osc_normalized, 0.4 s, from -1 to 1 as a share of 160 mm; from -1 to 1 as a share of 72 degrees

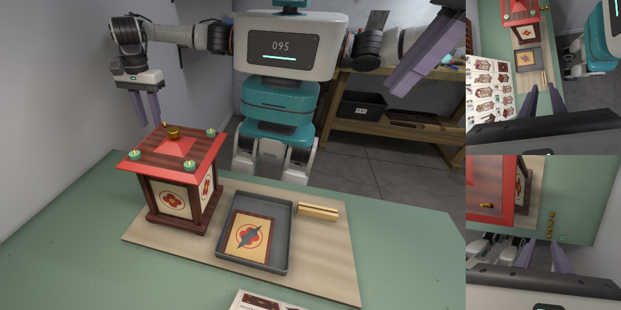R 373 -340 200, 0 1 -100, 11 -99 -1, 40. L 374 258 409, 3 -31 -95, -99 -11 0, 28. Base. Camera 840 122 552, -73 -28 -62, -37 93 1

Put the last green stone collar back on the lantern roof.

[-0.082, -0.385, -0.553, -0.002, 0.001, 0.000, 0.38, 0.000, 0.000, 0.000, 0.000, 0.000, 0.000, 0.57, 0.000, 0.000, 0.000]
